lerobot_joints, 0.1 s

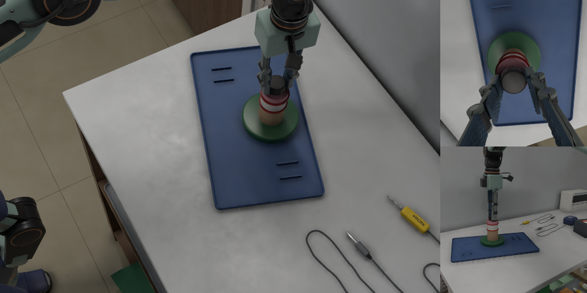R joints -6 60 -16 49 15 72 86, 700 0 146, 0 0 -100, -100 3 0, 34. Torso joints 399. Camera 320 -605 1143, 20 44 -87, 93 -36 3
{"j1.pos": -6.5, "j2.pos": 60.3, "j3.pos": -16.0, "j4.pos": 49.2, "j5.pos": 14.8, "j6.pos": 72.0, "j7.pos": 85.7, "grip.pos": 25, "t1.pos": 398.6}

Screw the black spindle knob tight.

{"j1.pos": -8.4, "j2.pos": 60.7, "j3.pos": -20.8, "j4.pos": 49.4, "j5.pos": 19.1, "j6.pos": 72.4, "j7.pos": 110.9, "grip.pos": 22, "t1.pos": 398.7}
